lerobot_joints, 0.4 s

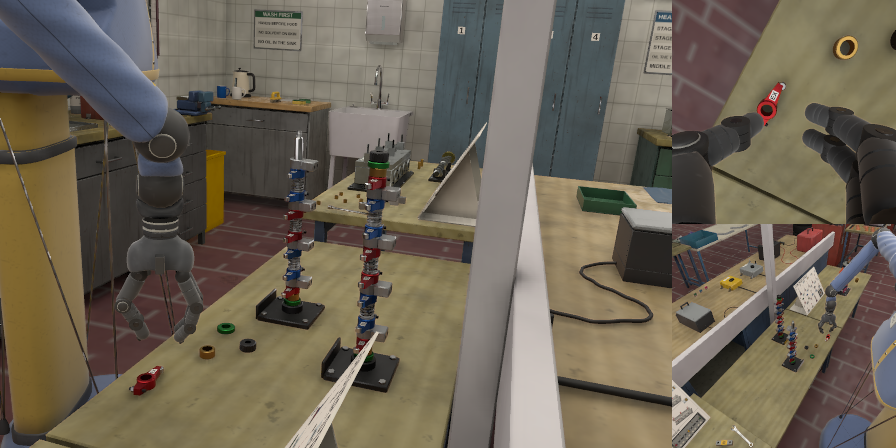R joints 84 86 -134 113 -42 -18 97, 370 -624 107, -1 0 -100, 98 22 -1, 42, tips 0 -33 176, 15 31 178, -15 32 179. Torso joints 907. Base. Camera 650 -1614 602, 2 96 -28, 100 -1 6
{"j1.pos": 83.6, "j2.pos": 85.8, "j3.pos": -134.3, "j4.pos": 112.6, "j5.pos": -42.4, "j6.pos": -18.1, "j7.pos": 96.5, "grip.pos": 28, "thumb_x.pos": 0.0, "thumb_y.pos": -33.1, "thumb_z.pos": 176.4, "index_x.pos": 15.2, "index_y.pos": 31.2, "index_z.pos": 178.0, "middle_x.pos": -15.2, "middle_y.pos": 31.8, "middle_z.pos": 178.6, "t1.pos": 906.8, "forward.pos": 0.0, "left.pos": 0.0, "turn_left.pos": 0.0}

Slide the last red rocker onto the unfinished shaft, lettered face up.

{"j1.pos": 78.5, "j2.pos": 85.2, "j3.pos": -135.3, "j4.pos": 108.5, "j5.pos": -35.2, "j6.pos": -16.6, "j7.pos": 108.7, "grip.pos": 28, "thumb_x.pos": 0.0, "thumb_y.pos": -33.0, "thumb_z.pos": 176.5, "index_x.pos": 15.2, "index_y.pos": 31.1, "index_z.pos": 178.0, "middle_x.pos": -15.2, "middle_y.pos": 31.7, "middle_z.pos": 178.6, "t1.pos": 906.9, "forward.pos": 0.0, "left.pos": 0.0, "turn_left.pos": 0.0}
